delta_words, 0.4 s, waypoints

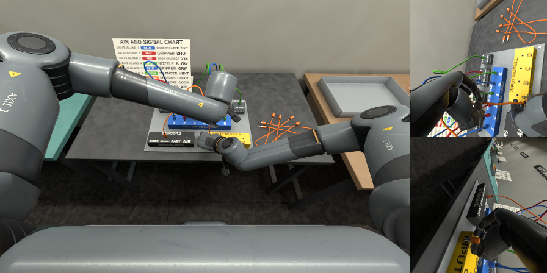R 18 633 374, 16 81 56, -95 -1 30, 15, tips 17 31 123, 25 62 125, 6 61 124, -14 60 121. L 16 478 425, -46 88 9, -50 -18 -84, 0, tips 18 -38 108, 24 -52 109, 6 -45 63, -14 -43 56. Base. Head 0 57. Camera 713, 0 84 54, 100 0 0

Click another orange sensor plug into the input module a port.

R close 7t499500500i500492500m500497499r500491499 L right 0 open 1t500493497i499505497m500500500r500500500 B500500500
